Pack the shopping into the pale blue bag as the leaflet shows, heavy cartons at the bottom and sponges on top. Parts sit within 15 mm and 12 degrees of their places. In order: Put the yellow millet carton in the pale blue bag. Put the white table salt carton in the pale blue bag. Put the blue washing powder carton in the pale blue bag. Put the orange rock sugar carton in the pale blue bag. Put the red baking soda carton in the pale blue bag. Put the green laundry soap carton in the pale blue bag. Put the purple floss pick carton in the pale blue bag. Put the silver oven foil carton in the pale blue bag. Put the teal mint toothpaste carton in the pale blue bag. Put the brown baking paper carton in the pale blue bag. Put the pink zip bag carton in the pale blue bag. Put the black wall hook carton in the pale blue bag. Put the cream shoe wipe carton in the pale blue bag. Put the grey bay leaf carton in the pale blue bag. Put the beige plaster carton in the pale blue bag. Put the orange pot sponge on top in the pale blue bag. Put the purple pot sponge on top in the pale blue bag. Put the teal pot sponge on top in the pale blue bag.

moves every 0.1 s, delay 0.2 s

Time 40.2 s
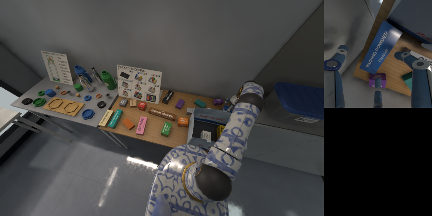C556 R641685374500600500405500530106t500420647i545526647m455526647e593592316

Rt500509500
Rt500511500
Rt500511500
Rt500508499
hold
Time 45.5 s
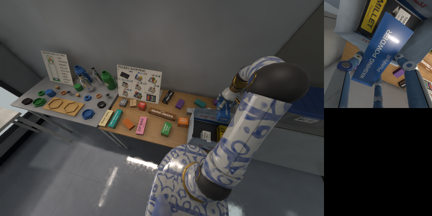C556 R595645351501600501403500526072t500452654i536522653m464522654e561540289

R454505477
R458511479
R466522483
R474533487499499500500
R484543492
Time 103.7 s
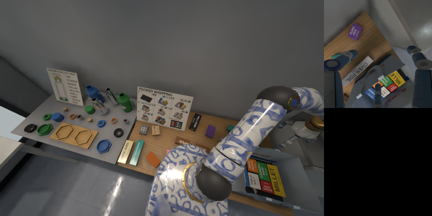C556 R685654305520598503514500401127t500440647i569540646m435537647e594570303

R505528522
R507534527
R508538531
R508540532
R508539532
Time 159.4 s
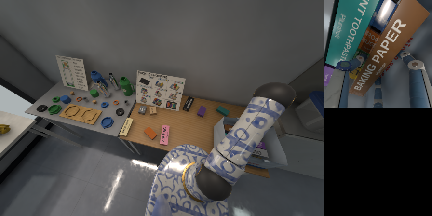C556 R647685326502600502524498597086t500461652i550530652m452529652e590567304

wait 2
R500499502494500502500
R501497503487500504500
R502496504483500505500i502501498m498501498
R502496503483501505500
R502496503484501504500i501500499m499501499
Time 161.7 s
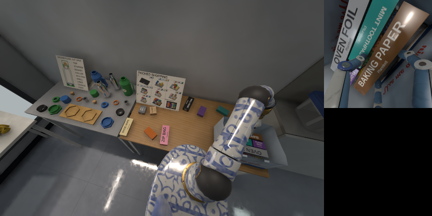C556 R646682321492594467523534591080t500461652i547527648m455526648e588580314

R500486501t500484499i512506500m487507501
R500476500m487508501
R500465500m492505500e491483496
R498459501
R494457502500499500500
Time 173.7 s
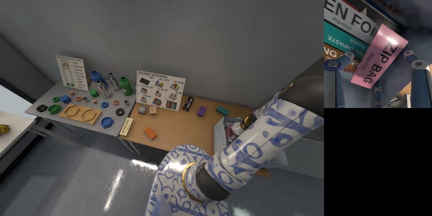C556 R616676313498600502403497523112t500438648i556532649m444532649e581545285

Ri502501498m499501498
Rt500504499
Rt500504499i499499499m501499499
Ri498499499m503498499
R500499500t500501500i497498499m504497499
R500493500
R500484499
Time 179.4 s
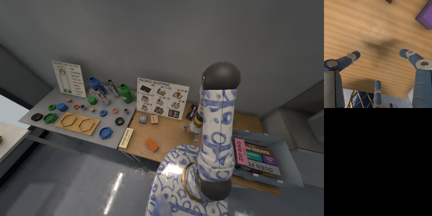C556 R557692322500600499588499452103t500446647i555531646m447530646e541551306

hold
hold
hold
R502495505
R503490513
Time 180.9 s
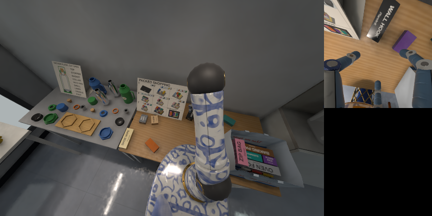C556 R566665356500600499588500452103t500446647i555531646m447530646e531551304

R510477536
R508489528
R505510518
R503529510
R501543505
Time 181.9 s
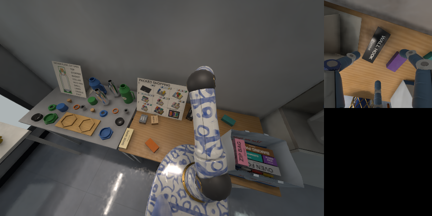C556 R571679376500600499588500452103t500446647i555531646m447530646e536570321

R500519500
R500512499
R500506499
R500503499
R500501500
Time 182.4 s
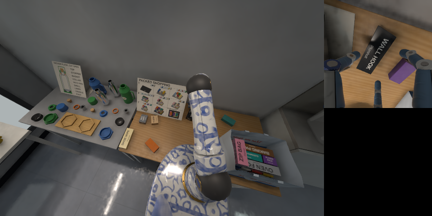C556 R571691376500600500588500452103t500446647i555531646m447530646e537576324

hold
hold
hold
R498503500500501499500
R497507501
R497511501
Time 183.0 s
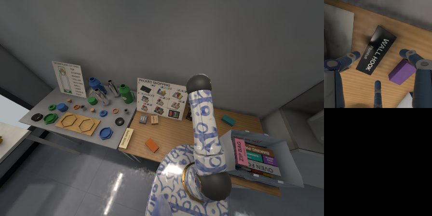C556 R570693376501600500587499451103t500446647i555531646m447530646e536577324

R498515501
R499522500e499517507
R500526500
R499520501500500500500
R498510501
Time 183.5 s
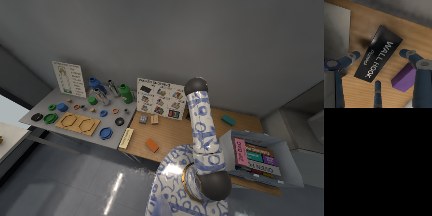C556 R569703376501600499587499451103t500446647i555531646m447530646e536583327

hold
hold
R500500500
hold
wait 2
Rt500514500i489494501m511494501
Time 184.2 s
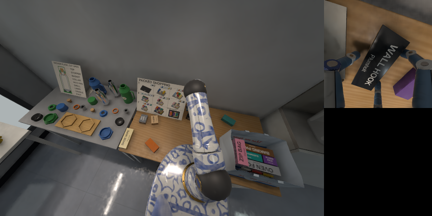C556 R569705376501600499587499451103t500446647i555531646m447530646e536585328

Rt500507502i490495501m508496501
Rt500505503i496498503m504498503
Rt500504503i496498502m504498502
Rt500507502i496497502m504498502
Rt500510501i495497502m504497502
Rt500512500i496497502m504497502
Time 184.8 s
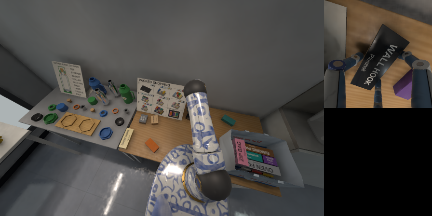C556 R569705376501600499587499451085t500455650i546527649m454527649e536585328

R500500500
Ri496494502m504495502
Ri496493501m504493501
hold
hold
R500493500
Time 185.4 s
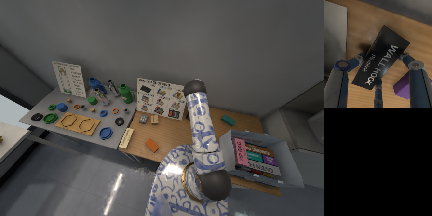C556 R569704376501600499587499451082t500458651i545528652m456527652e536585328

R500483500
R500470500
R500458500
R500449500
R501445500
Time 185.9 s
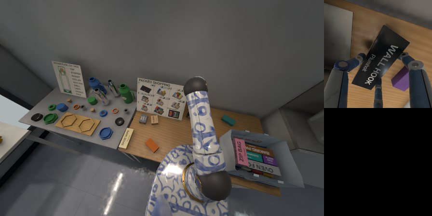C556 R569690376501600500587499451082t500458651i545528652m456527652e535577324

R500444500
R500444500
R501446498
R504450496
R508463490499499500500
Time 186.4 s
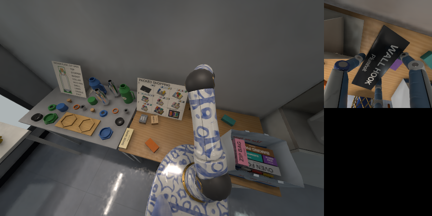C556 R569663376501600500587499451082t500458651i545528652m456527652e533561314

R514476482
R523488471499498500500
R531495461499497500500
R534498456500496500500e512483484
R534499454500496500500e513484484
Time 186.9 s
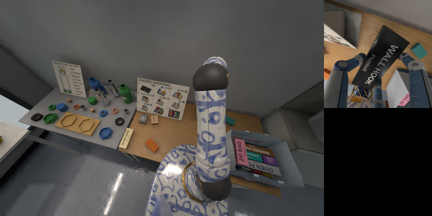C556 R579652364501600499589499454082t500458651i545528652m456527652e537551305

R533499455499496500500e516485484
R534499455499496500500
R535499455499497500500
R535499455499497499500
R534499455499496499500
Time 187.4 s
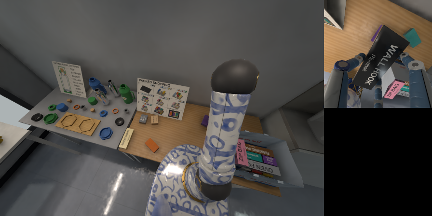C556 R597652340501600500592499461082t500458651i545528652m456527652e546543296

R534499456499496500500
R534499456500497500500
R534499456500497500500
R534500455499496500500
R534500456499496500500
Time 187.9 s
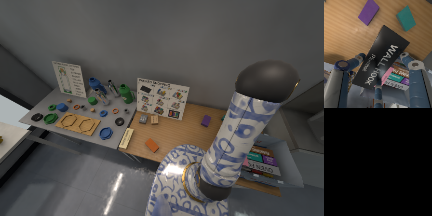C556 R616652316501600500594499467082t500458651i545528652m456527652e557539289

R534500455500497500500
R533502456500497499500
R531509458499497499500
R528517464499497500500
R522521472500498500500
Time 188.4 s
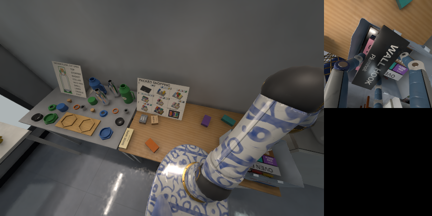C556 R636655291501600500597499474082t500458651i545528652m456527652e570541285

R514520481500499499500
R508514489500499499500
R504509494
R502505497
R501502499
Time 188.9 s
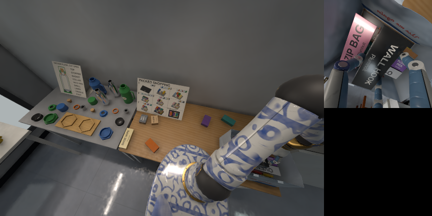C556 R642663283501600500597499476082t500458651i545528652m456527652e580545285

hold
hold
hold
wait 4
R502506499500500499500
R504513498500500498500
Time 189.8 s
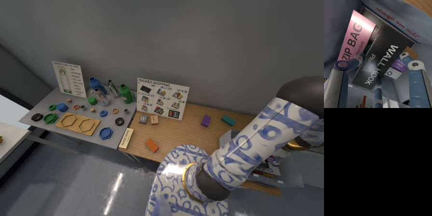C556 R642663283502600500597498476082t500458651i545528652m456527652e581546286

R506519497
R507521497e515514508
R505519498e513513507
R502516500
R500511500
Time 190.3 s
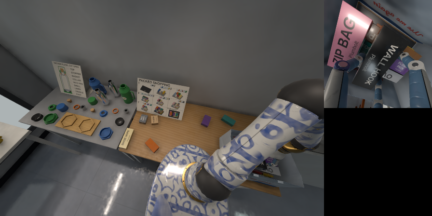C556 R645673282503600500597497476082t500458651i545528652m456527652e587551288

R499507500
hold
R500500500
hold
hold
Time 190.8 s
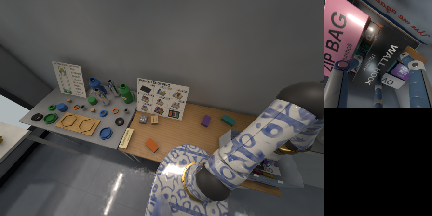C556 R645676282503600500597497476082t500458651i545528652m456527652e589553289

Rt500501500i507504500m491505499
Rt500501500i510506499m489506499
Rt500501500i511506499
Ri511505498m489505498
Rt500499500i505503500m495503500
Rt500499500
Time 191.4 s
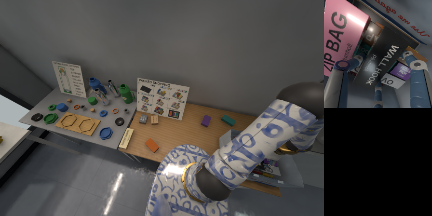C556 R645676282503600500597497476098t500459651i556534651m445533651e589553289

Rt500499500i501501501
Rt500501500i502501500m498501500
Rt500501500i503501500m497502500
Ri505502499m496502499
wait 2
R501498499501500506500
R502497499502500511500i500500499
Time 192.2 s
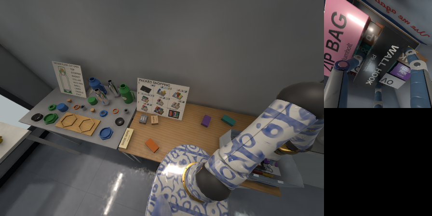C556 R645676282502600500597498476110t500458651i564538650m438537650e589553289

R502496499503501513500i502501499m499500499
R502496499503501514500i501500499
R502495499503501514500
R502496499503501513500
R497498500502501508500
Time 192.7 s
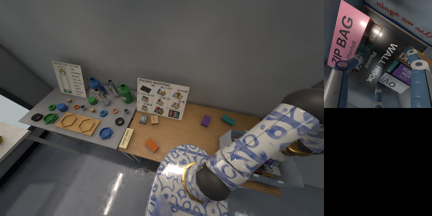C556 R645674282478597505594522475111t500458651i564538649m437537649e597558287

R492500502i501500499m499500499
R488500504i503501498m498500498
R487500504i504502497m496501497
R490500503i502501498m499500499
R494499502i500499499
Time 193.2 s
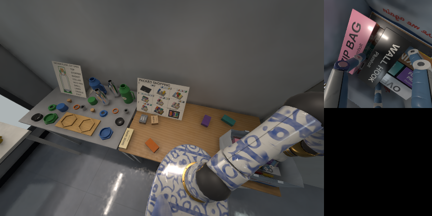C556 R641673283474596507593527475114t500459651i567539647m435538647e598558287

hold
R499500500
hold
hold
R501498500i499500501
R503495499
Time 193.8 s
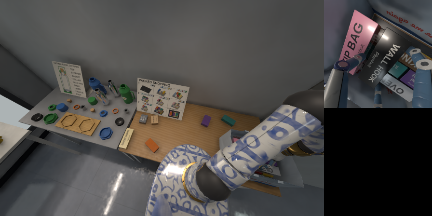C556 R639673284474596507593527475113t500459651i566538647m435538647e597558287

R502489499
R500483500501499500500
R494478505501497500500i500500499
R488475511501495499500
R477474521502490498500
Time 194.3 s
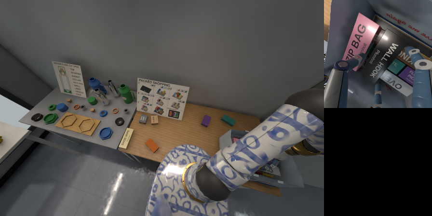C556 R638665285474596507594527478112t500459651i565538647m435538647e593554285

R466475529504484498500
R460480533504481498500
R458487534504480498500
R456492533505480498500
R454494533505479498500
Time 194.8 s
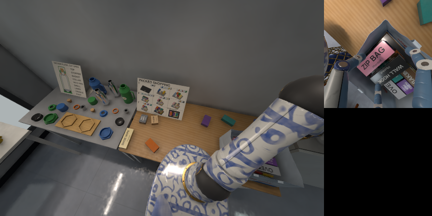C556 R619655300477597506597522510112t500459651i566538647m435538647e576541282

R453495531504479497500
R454496530504479497500
R453499528505479498500
R452503527505478498500
R451507526504478498500
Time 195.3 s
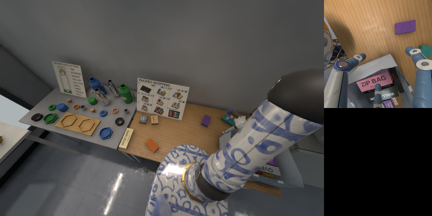C556 R596653315480598505588515545112t500459651i566538647m435538647e562535277

R451510524504478498500
R450512522504478498500
R449513520504478498500
R449513519504478497500
R448512517504478497500
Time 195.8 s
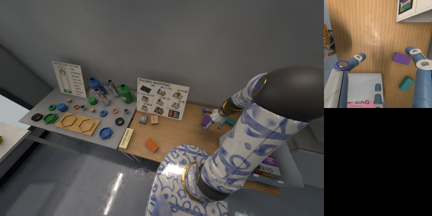C556 R569659327483599504563507577112t500459651i566538647m435538647e554535279

R447512515503478498500
R447512513503477498500
R447513512503477498500
R447513510503477498500
R446513508503477498500
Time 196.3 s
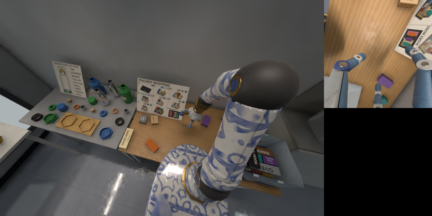C556 R541666334487599503526500597112t500459651i566538647m435538647e545537286

R445512506503477498500e473509512
R445512503503477498500
R445512502502477498500
R446512500502478499500
R446512498502478499500
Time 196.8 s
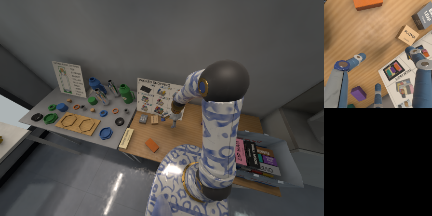C556 R511673337491600503483496598112t500459651i566538647m435538647e530542293

R445512496502478498500
R446512495502478498500
R446513493501478498500
R446512491501478498500
R446512489501478499500
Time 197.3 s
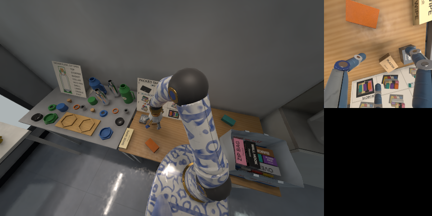C556 R479680333495600502441495581112t500459651i566538647m435538647e513550295

R447512488501479499500
R447512487501479499500
R447511485500479498500
R447511483500479498500
R448511482501480499500
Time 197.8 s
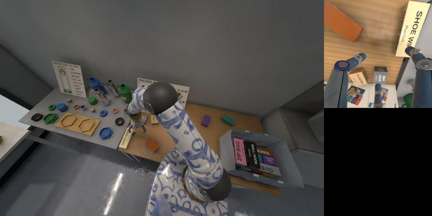C556 R454686327497600501416497555112t500459651i566538647m435538647e497561294

R453510483501482499500
R458509484500484499500
R469507487500488500500
R480504492500492501500
R490501496500496501500
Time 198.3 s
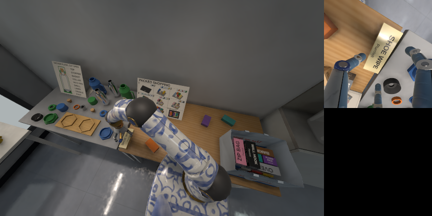C556 R430691318500600500403500526112t500459651i566538647m435538647e484574291

hold
hold
R501500500500500500500
hold
Rt500488497i494496501m504497500
Rt500487496i488493502m510494501
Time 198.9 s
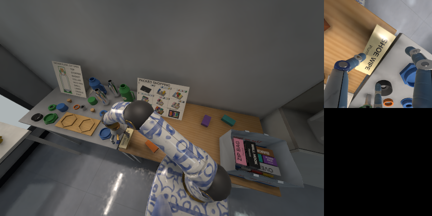C556 R428692317500600500402500522112t500459651i566538647m435538647e483575291

Rt500486496m510494501
Rt500490498i490494501m510494501
Rt500494499i492495500m509495500
Ri493496499m507496499
Ri494496499m506497499
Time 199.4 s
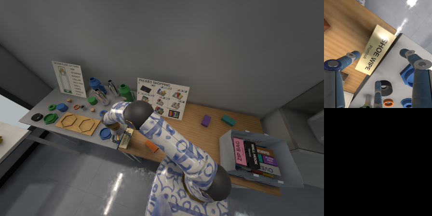C556 R428692317500600500402500522105t500442647i553531648m446531648e483575291

Ri496497499m504498499
hold
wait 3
R501502500
R501506500500500501500
R501510500
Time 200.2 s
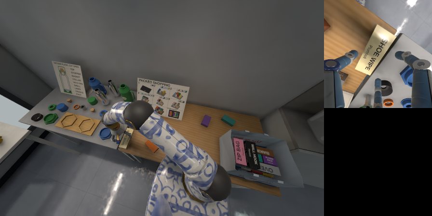C556 R428692317500600500402500522094t500441647i546526647m454527647e483575291

R501514500
R501522500
R501527500
R502520499
R503509499
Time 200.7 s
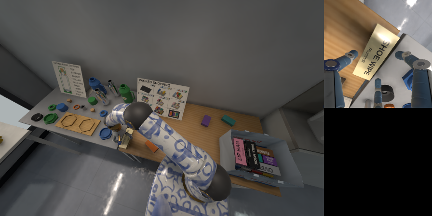C556 R428702317499600500403499522094t500441647i546526647m454527647e481581293

R504505499i499500500m501499500
Rm502497500
R502505499500500499500i499499500m503495500
Rm504494500
Ri499500500m504493500
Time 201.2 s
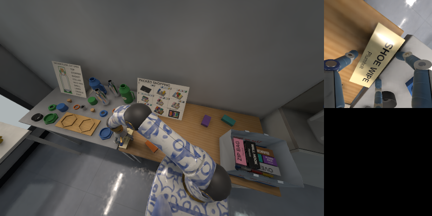C556 R428703317497600500403497522095t500441647i546527646m454528646e481582293

Rt500513500i492495501m508493500
Rt500515501i493495501m506497502
Rt500505503m504499502
Rt500505503i495495501m501501502
Rt500505503i498498501m499501501
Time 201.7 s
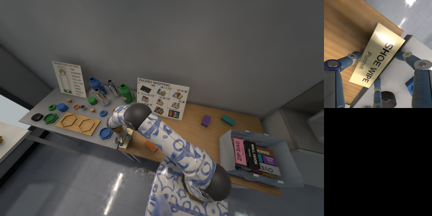C556 R428703317497600500403497522083t500452648i544526646m457523647e481581293

R502505500m498501501
Rt500507502i500498501m497501501
Rt500508502
hold
hold
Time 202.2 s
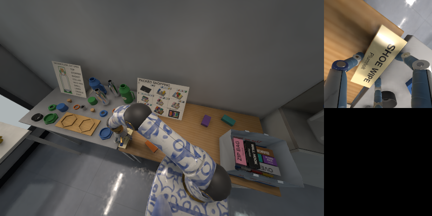C556 R429703317497600501403497522081t500454652i543526647m457525647e481581293

hold
hold
R501498500
R502491501
R506483503500502499500i498496500m500498500
R514479505500505500500t500505500i496495500m502498500
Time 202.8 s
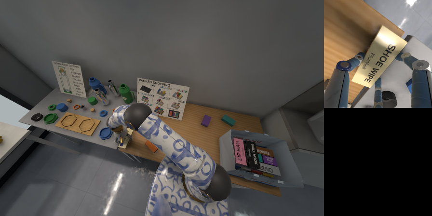C556 R430701317498600500403498522082t500456653i543527647m455526648e482580293

R529480510500510500500e515475499
R542483514500515500500
R549485516499518500500
R551486516499518500500
R551486514499518499500
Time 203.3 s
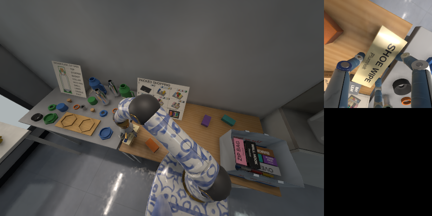C556 R446692323498600501409497542081t500456653i542526647m456526648e491567294

R551485513500519499500
R551486512500519499500
R551486511499518500500
R551486510499519500500
R551486509499519499500
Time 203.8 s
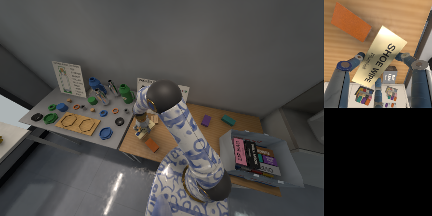C556 R473684330498600501429497570081t500456653i542526647m456526648e506555295

R550486507500518499500
R549486506500518499500
R549486505499519499500
R550486504499519499500
R549486502500519500500
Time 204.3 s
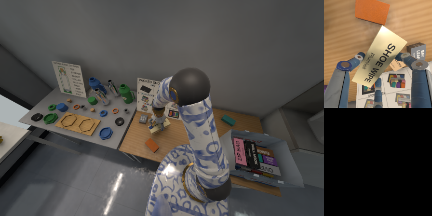C556 R500677334498600501457498591081t500456653i542526647m456526648e520546294

R549486500500518500500
R548487499500518499500
R548487499499519499500
R548486497499519499500
R548486496500518499500
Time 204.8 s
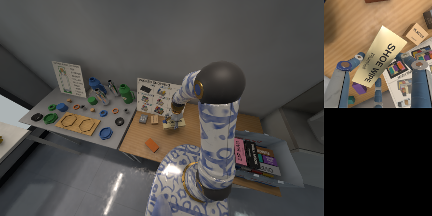C556 R526670335499600502491498600081t500456653i542526647m456526648e533540289

R548486494500518499500
R547486494500519499500
R547487492499519499500
R547487491499518499500
R546486490500518499500
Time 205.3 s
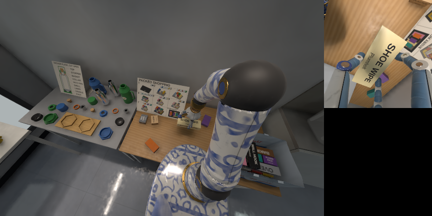C556 R552662332500600502526499597081t500456653i542526647m456526648e542535282

R546486488500519499500
R547486486500519499500
R547486486499518499500
R546487485499518499500
R545488484500519499500
